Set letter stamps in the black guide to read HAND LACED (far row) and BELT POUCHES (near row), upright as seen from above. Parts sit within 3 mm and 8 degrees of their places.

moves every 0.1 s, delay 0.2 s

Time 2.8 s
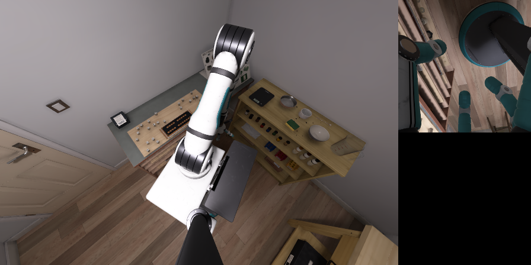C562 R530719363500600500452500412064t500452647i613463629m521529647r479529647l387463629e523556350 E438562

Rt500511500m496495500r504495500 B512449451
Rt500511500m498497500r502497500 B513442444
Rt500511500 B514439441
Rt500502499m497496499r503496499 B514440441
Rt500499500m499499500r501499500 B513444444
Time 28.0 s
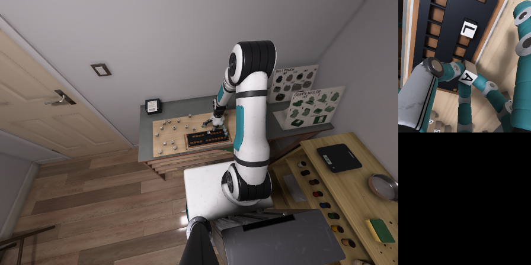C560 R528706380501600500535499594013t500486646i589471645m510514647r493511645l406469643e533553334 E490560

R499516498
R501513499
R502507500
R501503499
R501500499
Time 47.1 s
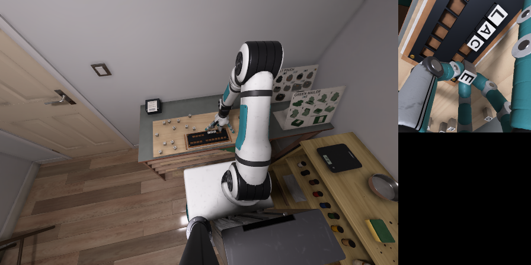C560 R537707380500600500516500599014t500485646i597468642m510513647r492511646l402469641e538553335 E490560

R501512500
R501507500500500500500
hold
hold
hold
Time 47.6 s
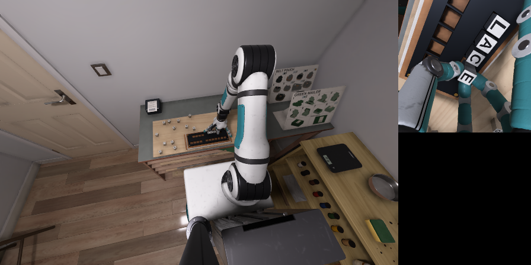C560 R535713379500600500522500598014t500485646i598468642m510513647r492511646l402469641e537557338 E490560

hold
R501499499
R502500499
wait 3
R500500500500499500500
R500501500
R500502499
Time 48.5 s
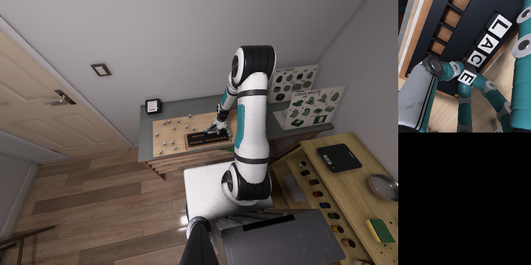C560 R536714379500600500522500598014t500485646i598468642m510513647r492511646l402469641e537558339 E490560

R500503499
R501503499t501509495r502497498
R501502499
hold
hold
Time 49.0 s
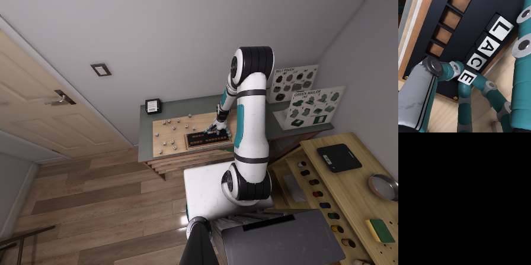C560 R535716379500600500521500598014t500485646i598468642m510513647r492511646l402469641e537559340 E490560

hold
R501500500
R501502500t501507496m496491495l499499499
R501503499t500502499i501500500m499497499r501499500l499500500
Rt500499500m500501500r500501500
R500499499m500501500r499501500
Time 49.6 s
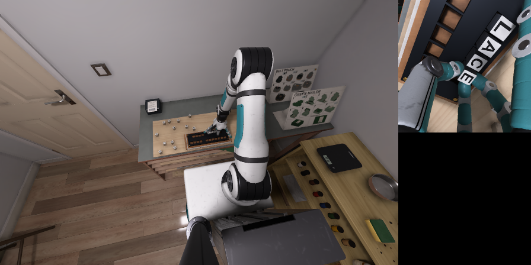C560 R535717379500600500521500598014t500485646i598468642m510513647r492511646l402468642e537560340 E490560

R500498499m500501500
R500495499t500499500i499500501m501500500r499501500l501500501
R501491499t500497499i500500501m502502499r498503500l500500501
R501485499t500494500i505498496m504504499r496505500l495498496
R500482500500501500500i507497494m503504499r497505500l493497495
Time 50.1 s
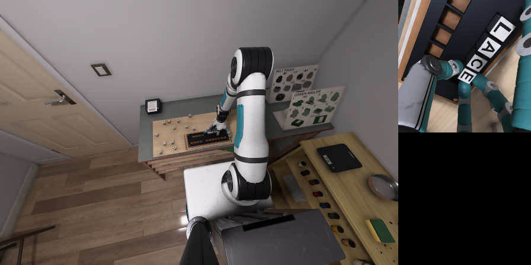C560 R535716379500600500521500598018t500483647i598468641m511515648r491513646l401469641e537559340 E490560

R497485500500505500500i512496491r497504501l489496491
R492490501500512500500i512496491m500501500l489496491
R484494503500523500500i508498493l493498494
R477496505500534500500
R472497505500541500500i505499496l496499496
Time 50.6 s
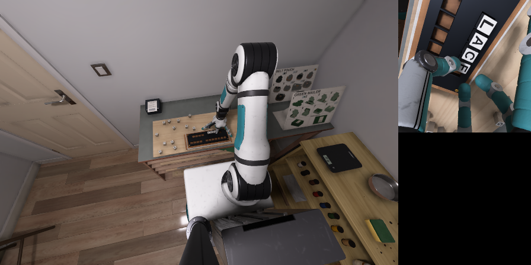C560 R533709380500600500533500594029t500477647i607465634m514519646r487518647l393465634e536554336 E490560

R470498506500544500500l496499497
R469499506500546501500i503499497l497499498
R469500506501546501500l496498496
R469499506501546500500l497499497
R469499506500546500500l496499496
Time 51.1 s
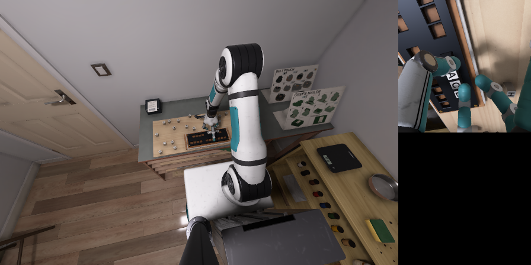C560 R517708383500600500590500544029t500477647i612464630m513519646r487518647l390465632e528556336 E490560

R469499506500546501500
R469499506500546501500
R470499505500545500500
R471501505500543500500l496498496
R473504505501541501500
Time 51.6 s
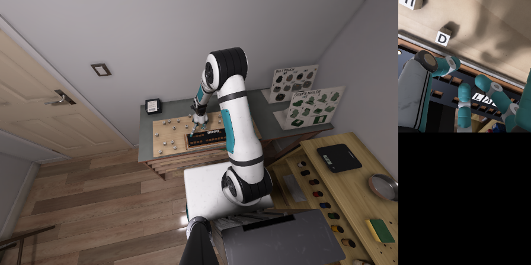C560 R500708387500600500592500461029t500477647i612464629m513519646r487518647l390465632e518558336 E490560

R480509504501531501500l497499497
R488513503500520500500l499500499
R495513501500510500500
R499510500
R501505499
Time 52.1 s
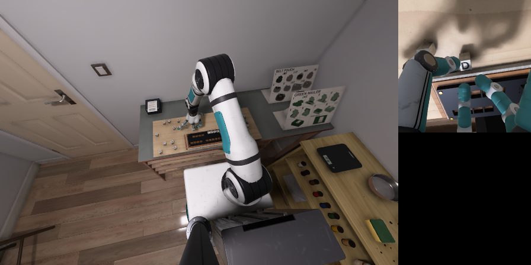C560 R489713389501600500557499418029t500477647i612464629m513519646r487518647l388464630e511564338 E490560

R501501499
Rl498499498
hold
hold
R504502500l500500499
R507506500t500501500m500499500r501499500
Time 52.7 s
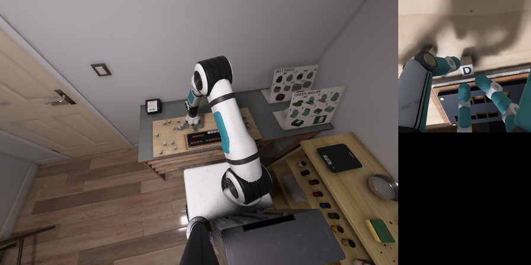C560 R489715389500600500557500418029t500477647i612464629m513519646r487518647l387463629e510566339 E490560

R507510500
R504511500t500504499i499500501m498497499r502497499l499500499
R502509500t500501500i501500500m499500500r501499500l497499497
R501505499t500504500m498497500r502497500
Rt500504500m497495500r503496500
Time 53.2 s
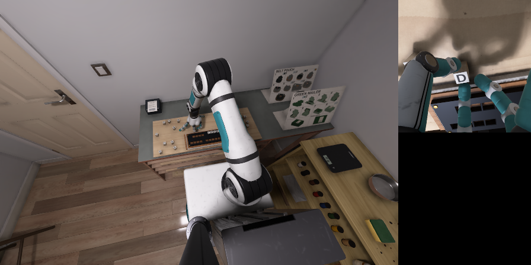C560 R491720390500600500557500418025t500480646i612464629m513517646r488517646l391465633e511569341 E490560

Rt500505500m495492500
Rt500505500m497496500r503496500
Rt500499500m497496500r500499500
R501498500t500503498i499500501m499499499r502497498
R501496500t500507496i497501503m497496497r504494496l499500499
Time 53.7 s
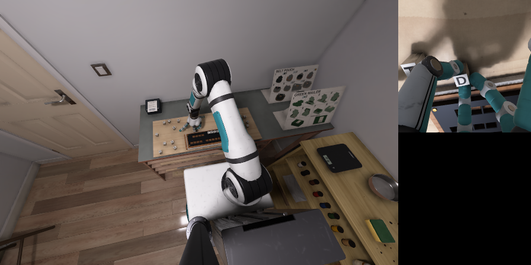C560 R491721390500600500557500418016t500484647i613464629m509512647r490514648l391465633e510570342 E490560

R501487499t500508496i493502506l503501502
R501478499i493502506l505502504
R506471498500500501500i493502505r504493497l505501504
R513469497t500508497i494502505r505493496l503501502
R526474495499501502500t500509496i494502505m497496497r505492495
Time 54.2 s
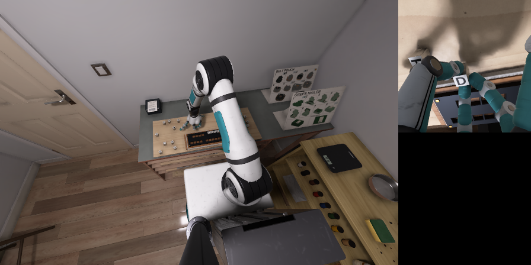C560 R491715390500600500557500418014t500485646i607466635m508510646r491513647l398467638e511566340 E490560

R540483493499501503500t500509495i494502504m496495497r506491495
R552492491499500504500i496501502l503501502
R558497490499500505500t500509495i498500501l505501503
R561499490499501505500i496501502r505491494
R562499489499501504500i494502503
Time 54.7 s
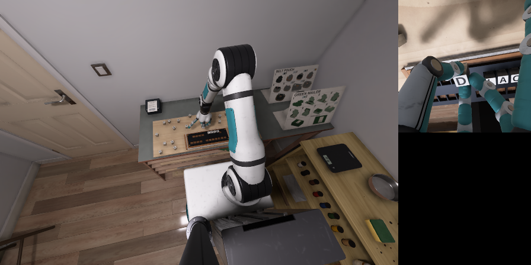C560 R510705386495600499556502417013t500485646i598468641m508510646r491513647l401468640e523556335 E490560

R557500489499500504500i495502503m496496497r505490494l502501501
R550502490499500504500i495502502l502501501
R536505493i496501502l502501501
R523508495499500501500l502501501
R511512498
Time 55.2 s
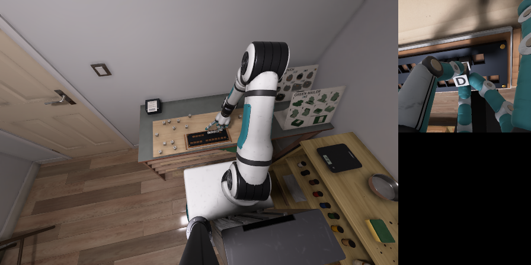C560 R538706381486599498555506416013t500485646i592470644m508510646r491513647l406469643e542554335 E490560

R504515499i498501501l502501501
R500513499
R500508499
R500504499l502501501
hold
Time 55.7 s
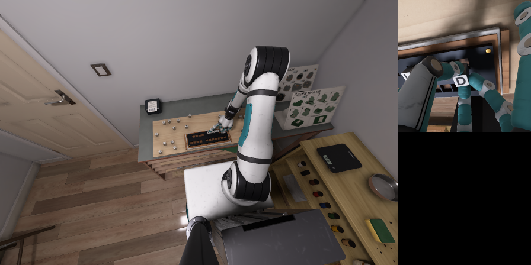C560 R542713380485599497555505416013t500485646i589471645m507510646r491513647l408470644e547558339 E490560

hold
R500500500500501500500
R500501500500502500500
R501502499
R501502499
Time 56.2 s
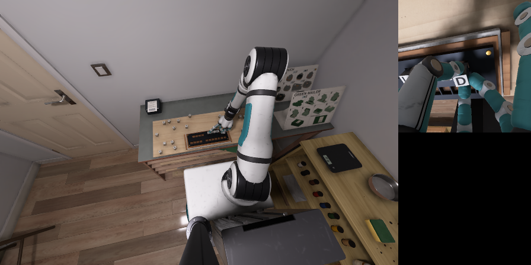C560 R542714381486599497554505416013t500485646i589471645m507510646r491513647l410471645e547559340 E490560

R500503499
R500503499
R500502499
hold
hold
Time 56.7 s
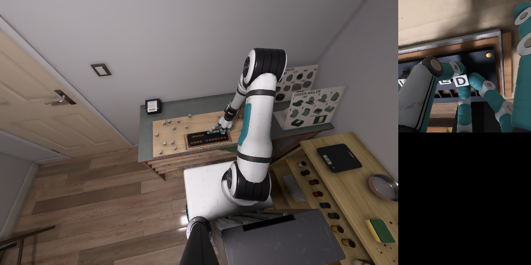C560 R542716380486599497553505416013t500485646i589471645m507510646r490513647l410471645e547561341 E490560

hold
R501501499
R501502499t500507496m498498498r504492495l501500500
R500502500t500502499m499499500r502497499
R500501500t500499500m500501500r500501500l499500500
Rl499500500
R501498499t500499500m501501500r499501500
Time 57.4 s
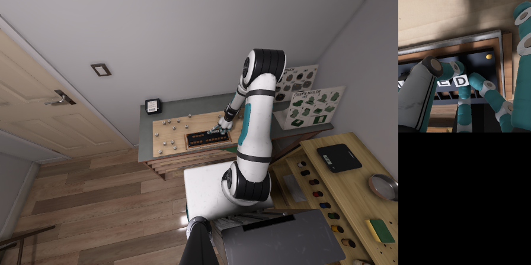C560 R542717381486599497553505416014t500485646i589471645m508511646r490513647l411471645e547562341 E490560

R501495499m501501500
R500491499t500497500m502503500r498502500
R500485499t500495499i508497496m504506500r497504499l493497496
R499482498i513496492m504506500l487496492
R495484496501497500500t500497500i516495490l484495489
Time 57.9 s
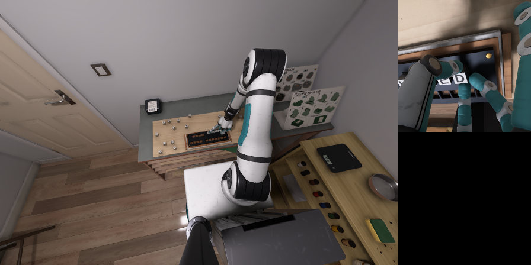C560 R542715381486599497553505416018t500482647i589471645m509512646r489515647l409471645e547560340 E490560

R487489494501494500500i513496491l486495489
R474494489501489500500i510497493m501501501l490496492
R461497483501483500500i508497494l493498495
R451498479502478500500l496499497
R445498477503475500500i503499497
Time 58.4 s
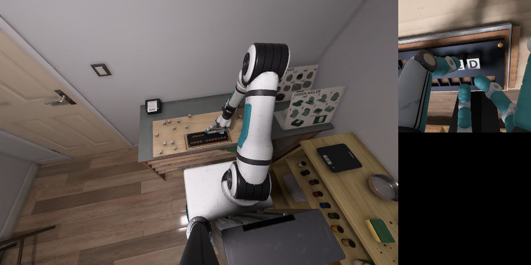C560 R536709378486599497561506421029t500477646i607466634m513518646r486519646l391465632e542555336 E490560

R442499476503474499500
R442499476503474499500i502499498
R442499476503474499500i503499497
R443499476503475499500
R443499475502475498500
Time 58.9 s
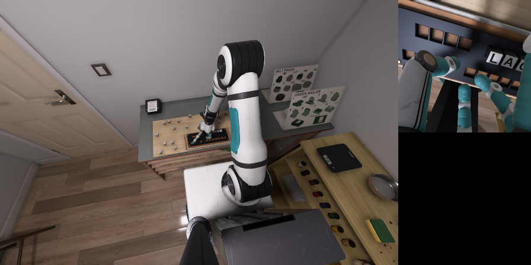C560 R507708367490599496589508456030t500477646i611464631m513518647r486519646l387464630e524552331 E490560

R443499476502474498500
R443499476502474498500
R444499476502475498500
R449501478502478498500
R456504482502481499500
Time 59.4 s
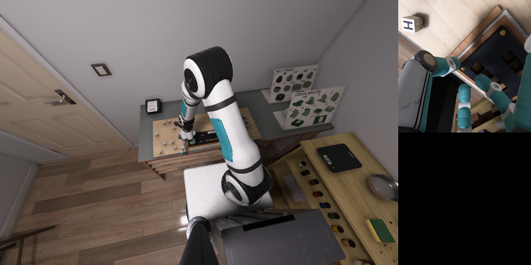C560 R476708355496600498600504502030t500477646i612464630m513518647r486519646l387464630e503552322 E490560

R470510487501486499500
R482514492501491499500
R493513496
R498509498
R501504499500500501500
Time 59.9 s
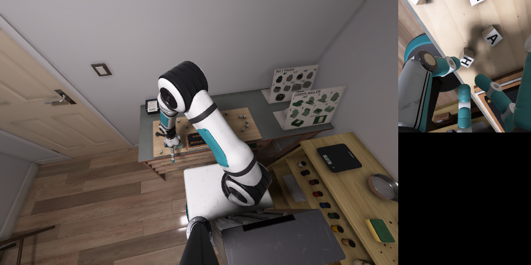C560 R456713347501600500594499533030t500477646i612464630m513518647r486519646l387464630e489558317 E490560

hold
hold
R503503501
R503507501t500502500i501500499m499498500r501499500
R503510501t500501500m500499500
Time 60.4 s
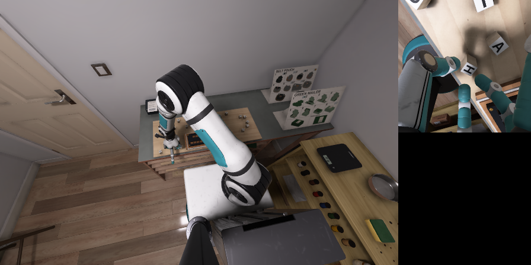C560 R455715346500600500594500534030t500477646i612464630m513518647r486519646l387464630e487560318 E490560

R501510500t500503498i501500499m498497498r502498499l501500500
R501508499t500501500i502499498m499498500r500499500l500500499
R501504499t500504500m497496500r502497500
R501501499t500507501r504495501
Rt500504500m497496500r506492500
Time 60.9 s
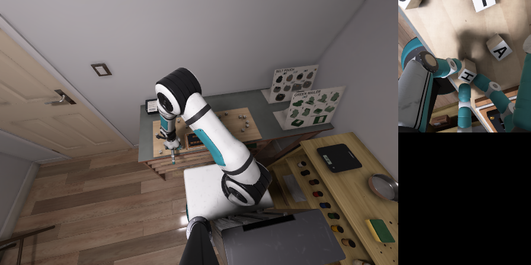C560 R456720347500600500594500534025t500480645i610464631m512516646r487517646l389464630e486564320 E490560

Rt500502500m497496500r503496500l499500500
Rm499499499r502497499
R502498500t500505498m498497498r501498498l501500501
R502494500t500509496i497501503m496495496r503496497l506502505
R501485499i493502506m496494496l506502505
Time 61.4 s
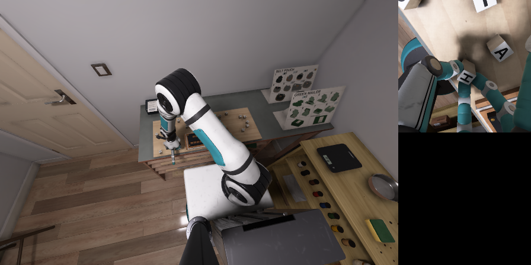C560 R456721347500600500594500534016t500483647i612464630m510514648r491512647l386463628e486564320 E490560

R501477499500499500500i492503507m496493496l506502505
R506471503500495500500i493502506l506502505
R513469509500490500500i494502505m496492496r504496497l506502505
R526476517500480500500t500508495m495491495r505495496l506502504
R536485525500471500500t500510495i497501502r505494496l506502504
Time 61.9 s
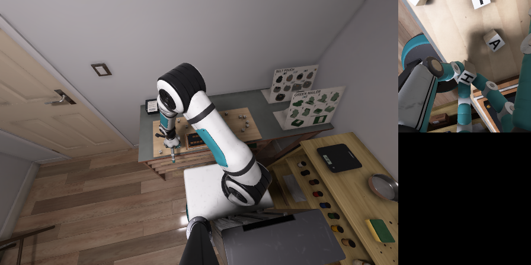C560 R457712347500600500593500537015t500485646i605466636m510514647r491512646l394466635e490558317 E490560

R543493529500465500500m494491495l507502504
R546497532500462500500t500509495i499500501r504495497l507502504
R546500531500462500500i498501502l507502504
R543501529500464500500l506502503
R533504522501472499500i499500500m494490494l505502503
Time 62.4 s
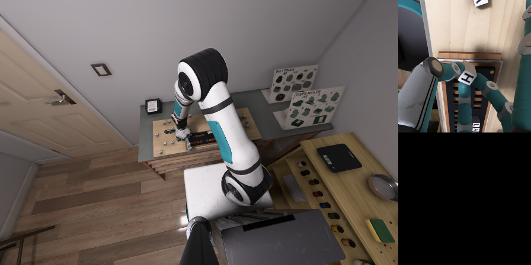C560 R475705360499600500562500579014t500486646i600467640m510514647r492511646l404469641e503552322 E490560

R521507514501482499500
R510511506501490500500
R505515502
R502513500
R501509499
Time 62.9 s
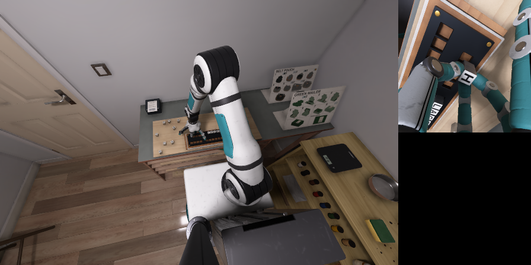C560 R490709371500600500522500597014t500486646i595469643m510514647r492511646l410471645e510555330 E490560

R501504499
R501501499
hold
hold
R500499499
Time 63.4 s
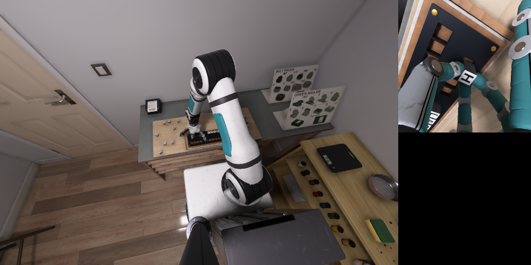C560 R490714371500600500522500598014t500486646i594469644m510514647r492511646l410471645e509558332 E490560

R499500499
R500501499
hold
R501500499
R501500499
R501502499
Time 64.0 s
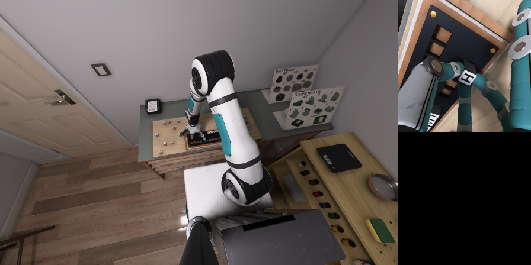C560 R490714371500600500522500598014t500486646i594469644m510514647r492511646l410471645e509559332 E490560

R501503500
R501502500
Rr504496497l501500500
hold
hold
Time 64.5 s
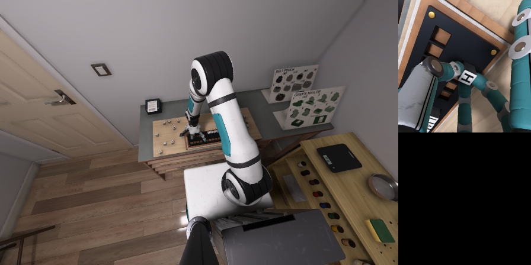C560 R490716371500600500522500598014t500486646i594469644m510514647r492511646l411471645e508560333 E490560

R501501499
R502503499t500507496i504499497m496492495r503497498
Rt500502499i502500499m498497499r501499500
R501501499t500499500i501500500m500501500r500501500
R501499499m500501500r500501500
R501498499t500499500m501501500r499501500
R501495499
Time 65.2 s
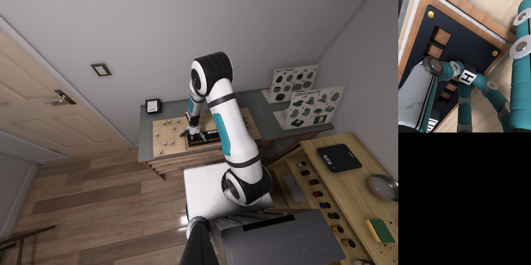C560 R490717371500600500522500598016t500484647i595469644m510514647r491512647l411471645e508561334 E490560

R501491499t500497500i503499498m502502500r498503500l496499498
R501485499t500494500i508497495m503504500r496505500l489497494
R500482499i509497493m502503499l487496492
R495484498500499500500i508498494l487496492
R487489495500497500500i510497492r499502500l490496493
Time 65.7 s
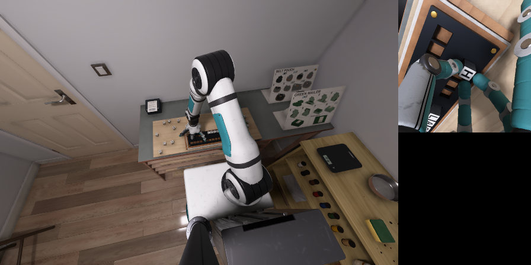C560 R490713370500600500522500598023t500481647i598468642m512517647r489515646l408470643e509558332 E490560

R473494490500493500500i511497491l492497494
R460496486500490500500i507497494l493497495
R450498483500488500500i504499497l495498496
R445499482500487500500i504499496l496499497
R447502482500488500500i504499496
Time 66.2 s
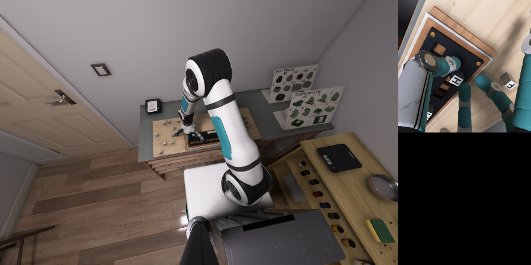C560 R478708367500600500513500599029t500477647i609465633m513518646r487518647l391465633e504555327 E490560

R454504485499489500500l497499497
R468510489499492501500l498499498
R481513493500495501500
R493513496
R499509499
